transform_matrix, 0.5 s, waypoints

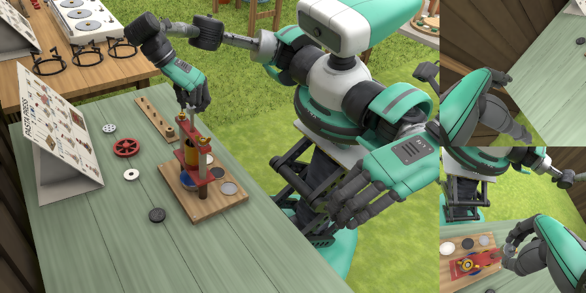R 510 -90 1081, 0 0 -100, -72 69 0, 23, tips 16 26 125, 24 64 126, 6 64 125, -10 40 66, -22 40 59. L 459 398 1185, 0 0 -100, -95 30 0, 96, tips 15 12 123, 21 -106 124, 4 -106 125, -13 -107 122, -28 -104 102. Base. Camera 836 561 1592, -40 -63 -67, -86 51 3
right matrix: -0.690 -0.724 0.000 0.510 -0.724 0.690 -0.001 -0.090 0.001 0.000 -1.000 1.081; gripper: 0.023; thumb: 0.016 0.026 0.125; index: 0.024 0.064 0.126; middle: 0.006 0.064 0.125; ring: -0.010 0.040 0.066; little: -0.022 0.040 0.059
left matrix: -0.302 -0.953 -0.001 0.459 -0.953 0.302 -0.002 0.398 0.002 0.000 -1.000 1.185; gripper: 0.096; thumb: 0.015 0.012 0.123; index: 0.021 -0.106 0.124; middle: 0.004 -0.106 0.125; ring: -0.013 -0.107 0.122; little: -0.028 -0.104 0.102
base: 0.000 0.000 0.000

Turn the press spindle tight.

right matrix: -0.842 -0.539 -0.001 0.510 -0.539 0.842 -0.006 -0.090 0.004 -0.004 -1.000 1.080; gripper: 0.004; thumb: 0.019 0.062 0.110; index: 0.021 0.047 0.119; middle: 0.005 0.049 0.118; ring: -0.010 0.040 0.061; little: -0.020 0.040 0.055
left matrix: -0.290 -0.957 -0.001 0.459 -0.957 0.290 -0.002 0.398 0.002 0.000 -1.000 1.185
